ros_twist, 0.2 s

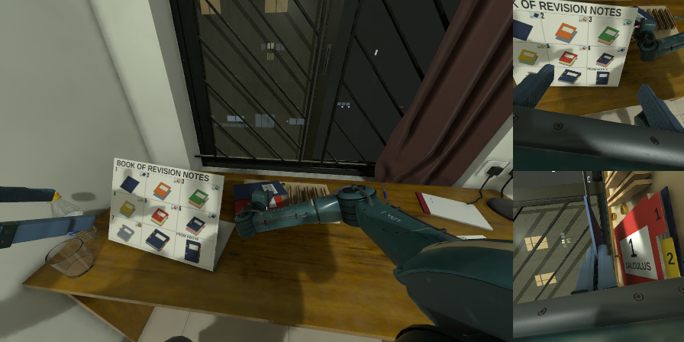R 573 -283 850, 66 -72 -22, -26 5 -96, 2. L 403 175 1113, 54 -56 -63, -74 -67 -5, 110. Base. Camera 112 -34 1307, 77 -32 -55, -38 -93 0

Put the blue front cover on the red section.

right_twist: {linear: {x: -0.003, y: 0.009, z: -0.056}, angular: {x: 0.01, y: -0.05, z: -0.04}}
right_gripper: {position: 0.001}
left_twist: {linear: {x: 0.000, y: 0.000, z: 0.000}, angular: {x: 0.00, y: 0.00, z: 0.00}}
left_gripper: {position: 0.110}
cmd_vel: {linear: {x: 0.000, y: 0.000}, angular: {z: 0.00}}
